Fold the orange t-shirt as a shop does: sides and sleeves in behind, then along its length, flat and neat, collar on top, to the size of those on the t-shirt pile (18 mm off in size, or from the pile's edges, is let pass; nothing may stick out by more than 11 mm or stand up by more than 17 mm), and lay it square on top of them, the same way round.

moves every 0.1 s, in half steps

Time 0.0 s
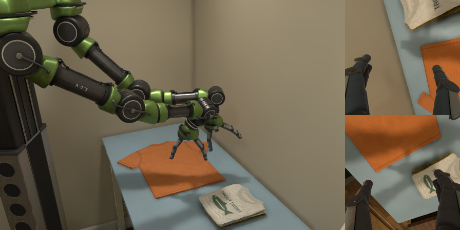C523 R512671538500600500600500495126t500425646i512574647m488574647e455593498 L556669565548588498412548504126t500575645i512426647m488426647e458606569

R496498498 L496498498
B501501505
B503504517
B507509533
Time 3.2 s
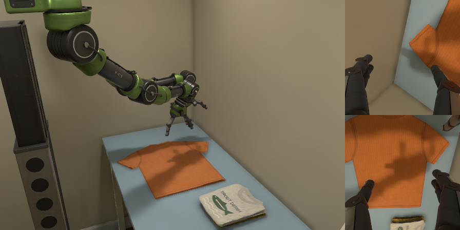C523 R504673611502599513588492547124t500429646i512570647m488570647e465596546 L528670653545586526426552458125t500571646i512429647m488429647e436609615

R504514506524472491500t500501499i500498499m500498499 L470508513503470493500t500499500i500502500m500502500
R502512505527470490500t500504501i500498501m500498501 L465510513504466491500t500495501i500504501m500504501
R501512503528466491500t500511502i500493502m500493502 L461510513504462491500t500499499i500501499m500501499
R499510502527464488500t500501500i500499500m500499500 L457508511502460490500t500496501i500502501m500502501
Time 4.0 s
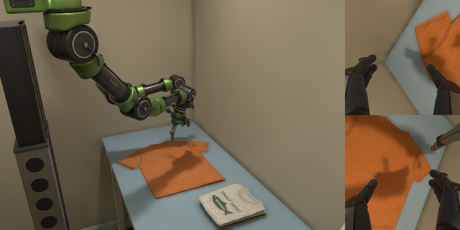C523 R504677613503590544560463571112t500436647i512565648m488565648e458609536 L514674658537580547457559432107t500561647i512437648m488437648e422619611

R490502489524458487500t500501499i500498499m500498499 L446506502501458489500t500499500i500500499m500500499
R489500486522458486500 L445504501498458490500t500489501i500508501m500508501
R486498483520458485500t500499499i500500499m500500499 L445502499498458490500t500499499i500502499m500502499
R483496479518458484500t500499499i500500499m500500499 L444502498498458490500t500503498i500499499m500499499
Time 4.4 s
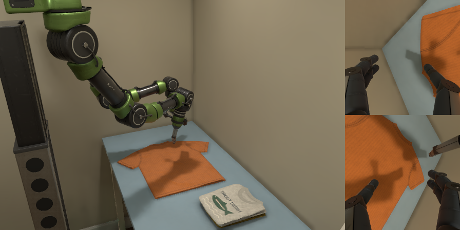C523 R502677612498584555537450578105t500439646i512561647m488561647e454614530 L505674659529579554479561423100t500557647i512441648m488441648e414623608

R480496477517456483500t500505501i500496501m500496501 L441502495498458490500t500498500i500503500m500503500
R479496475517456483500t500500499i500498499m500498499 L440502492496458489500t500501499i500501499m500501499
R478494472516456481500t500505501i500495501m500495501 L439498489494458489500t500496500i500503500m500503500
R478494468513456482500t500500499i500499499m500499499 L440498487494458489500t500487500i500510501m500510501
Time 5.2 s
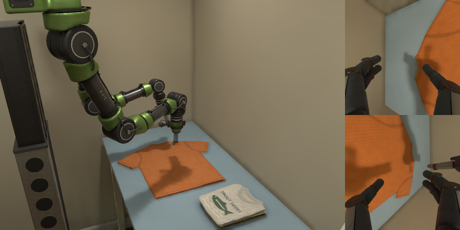C523 R494675601484577562483436575087t500448647i512552647m488552647e443624516 L485675656511580558526554420089t500553646i512447647m488447647e397629601

R475492453505456480500t500496498i500502499m500502499 L438494476490460489500t500501500i500499500m500499500
R474490451505456480500t500499499 L439494474490458489500t500497500i500502500m500502500
R475490449503456479500i500501500m500501500 L440492472490458489500t500499500
R476490447501456478500t500503500i500497500m500497500 L442492469489460490500t500497500
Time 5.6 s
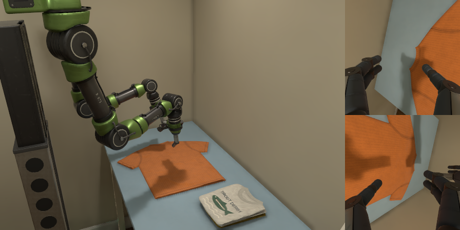C523 R490673593477578559457438565089t500447645i512553647m488553647e437627510 L474674652502584555548547426086t500552646i512448647m488448647e388630597

R476490443499456478500t500503500 L443490467487460490500t500489500i500508500m500508500
R477488441498456477500t500507500i500495500m500495500 L443488465487460490500t500499500i500501500m500501500
R478488437498456477500t500502500i500497500m500497500 L443486465485460489500t500492500i500507500m500507500
R479488435495456478500t500506500i500496500m500496500 L446486464485462489500t500503500i500500499m500500499
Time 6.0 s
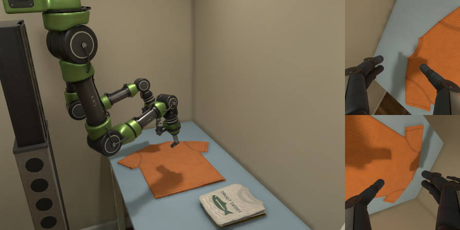C523 R486672583474582551433446552079t500452645i512548647m488548647e431629503 L464672646495588547567538436075t500545646i512453647m488453647e380631593

R482486434493458477500t500501500i500498500m500498500 L448486460485462489500t500501500i500502500m500502500
R482484434491458476500t500504500i500498500m500498500 L449484459484462488500
R485482433491458476500t500501500i500499500m500499500 L449482457484462488500t500501499
R486482430489458475500t500504500i500497500m500497500 L451478458484462488500t500496499i500504500m500504500
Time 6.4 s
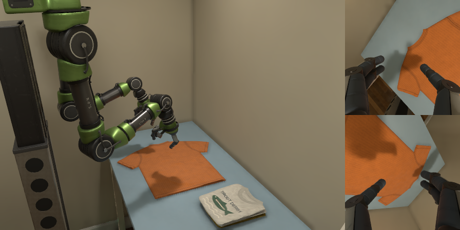C523 R484670573474587542418457537074t500455645i512546647m488546647e425630496 L457670640493592538580528448077t500547646i512453647m488453647e372630589

R487480428487460476500t500501500i500497500m500497500 L455478455483462490500t500498500i500503500m500503500
R488478426485460475500t500504500 L456476453481462489500t500495500i500504500m500504500
R490476427485460475500t500509500i500494500m500494500 L458474452481464489500t500488499i500510499m500510499
R492474426483462475500t500502500i500498500m500498500 L460472453480464486500t500497500i500502500m500502500
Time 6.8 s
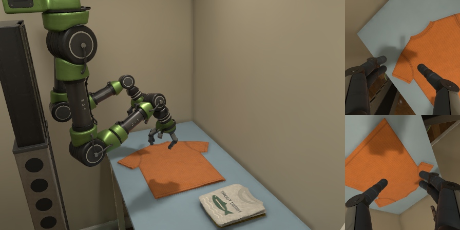C523 R482666559479594527405474516064t500461645i512542647m488542647e418631489 L448666631492597525593517467061t500539645i512461646m488461646e364629584

R494472427483462475500t500506500i500494500m500494500 L463470452480466486500t500492499i500507499m500507499
R495470429482466476500t500497500i500499500m500499500 L466470454481466489500t500503500i500499500m500499500
R495470434481468478500t500499500i500498500m500498500 L469470457483470490500t500502500
R496470441482472481500 L474470461483474490500
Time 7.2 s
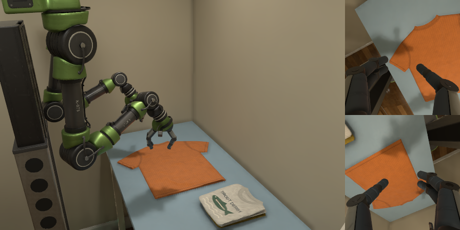C523 R481661547489598513401489498062t500460645i512539647m488539647e412630483 L443661624495599512598507484061t500539645i512461646m488461646e356626580

R498472446484476482500i500499500m500499500 L478472466485476491500t500501500i500500501m500500501
R499474453487480485500 L480476471485480493500i500501500m500501500
R501478461489484486500t500501500 L483480475487482494500t500499500i500501500m500501500
R499482469490486489500i500499500m500499500 L488482479489486495500
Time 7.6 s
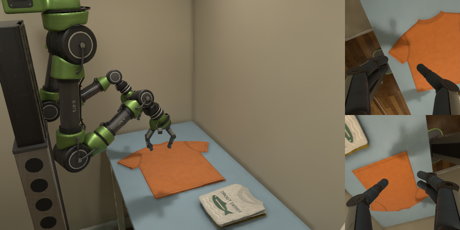C523 R481657539496600504401497487061t500461645i512539647m488539647e408629479 L440657619498600504600502496061t500539645i512462647m488462647e351624577

R498484475491490491500 L491486482493490497500
R499488482494492495500 L494490489495492497500
R499492488 L495494491
R501496494499498497500 L497496497
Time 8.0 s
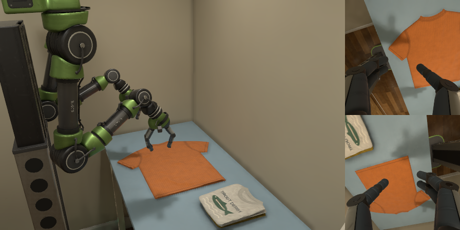C523 R481655536499600501401499483060t500461645i512538647m488538647e406629477 L439655616500600500600500500060t500539645i512462647m488462647e349624576

R499498497
hold
hold
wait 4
R498502499 L500502500
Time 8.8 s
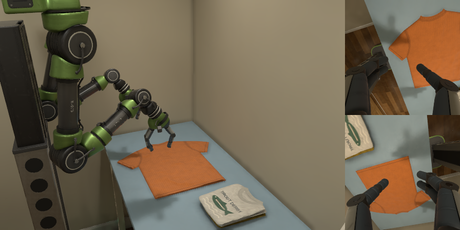C523 R481655536500600501401500483060t500461645i512538647m488538647e405629477 L439655616500600500600500500060t500539645i512462647m488462647e349624576

R498510499e500510500 L500510500e500510500
R498522499e500524500 L498522499e498524499
R498536499e502540501 L498536499e498540499
R498548499e500550500 L498550499e498548499
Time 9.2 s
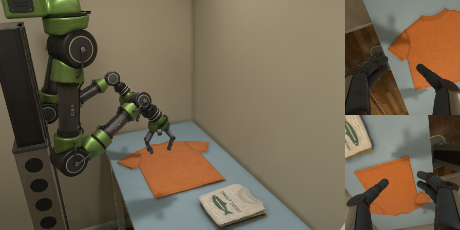C523 R481658536500600501401500483060t500461645i512538647m488538647e405632477 L439658616500600500600500500060t500539645i512462647m488462647e349627576

R498560499e499552497 L500562500e496552498
R498564499e499552497 L500562500e496552498
R498560499e498552499 L498558499e496552498
R498554499e500554500 L498554499e498552499
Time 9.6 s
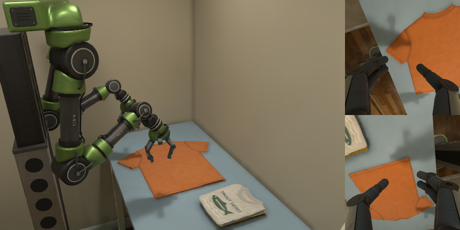C523 R481670536500600501401500483060t500461645i512538647m488538647e405641476 L439670617500600500600500500060t500539645i512462647m488462647e349635576

R498552499e502554501 L498552499e498552499
R498552499e502554501 L498554499e498552499
R500554500e502554501 L498554499e498552499
R500552500e502554501 L498552499e500554500
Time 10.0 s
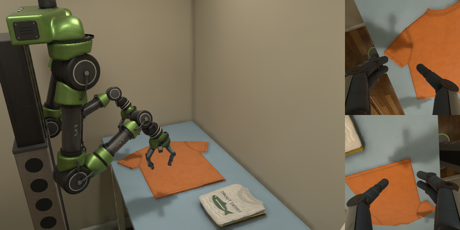C523 R481679536500600501401500483060t500461645i512538647m488538647e405650476 L439679616500600500600500500060t500539645i512462647m488462647e349644575

R500554500e500554500 L500554500e500554500
R498550499e502554501 L500550500e500554500
R498552499e500554500 L500552500e500554500
R498552499e500554500 L498552499e498554499
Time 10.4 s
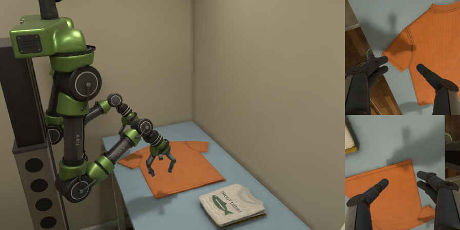C523 R481688536500600501401500483060t500461645i512538647m488538647e405659476 L439688617500600500600500500060t500539645i512462647m488462647e349654576

R498552499e502554501 L498552499e498554499
R498552499e502554501 L498552499e500554500
R500552500e502554501 L500550500e500554500
R500548500e503554503 L500546500e502554501
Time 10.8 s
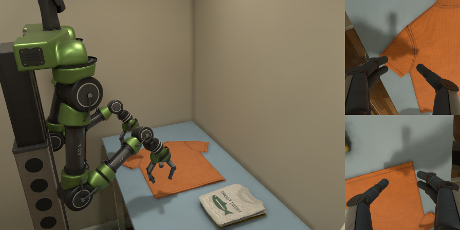C523 R481697536500600501401500483060t500461645i512538647m488538647e405668476 L439697617500600500600500500060t500539645i512462647m488462647e349663575

R500538500e505552504 L500538500e504552502
R498524499e503538503 L498524499e502538501
hold
hold
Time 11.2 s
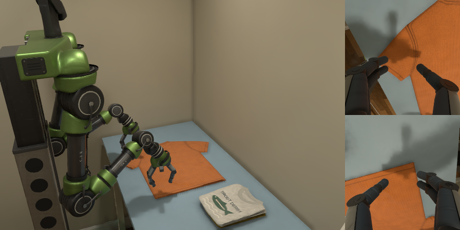C523 R481701536500600501401500483060t500461645i512538647m488538647e405675477 L439701617500600500600500500060t500539645i512462647m488462647e349670576

hold
R498504499 L497504497
R498506499t500505500i500496500m500496500 L494508495t500496500i500503500m500503500
R496512498t500503500i500497500m500497500 L488512492500498500500t500497500
R496516498t500506499i500495499m500495499 L481516489t500494499i500505499m500505499
